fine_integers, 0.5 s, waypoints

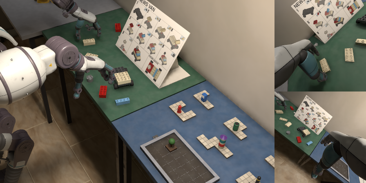R 342 -532 246, 0 0 -100, 100 0 0, 119, tips 21 -14 152, 30 130 154, 6 130 155. L 691 10 52, 0 1 -100, -90 44 0, 59, tips 21 -4 153, 21 -112 154, 9 -54 93. Camera -180 -1359 1103, 49 55 -67, 75 -66 2
34182,-53172,24557,22217,22210,4,11900,2128,-1362,15190,2994,12959,15360,574,13026,15451,69065,959,5157,-16624,26612,97,5925,2129,-352,15336,2090,-11227,15438,873,-5407,9262

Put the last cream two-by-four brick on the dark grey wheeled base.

34238,-53146,24552,22225,22209,-2,11900,2125,-1353,15192,2996,12954,15362,572,13023,15453,68658,696,2244,-16609,26605,86,2342,2145,-2292,15341,2190,-9492,15439,875,-5444,9219
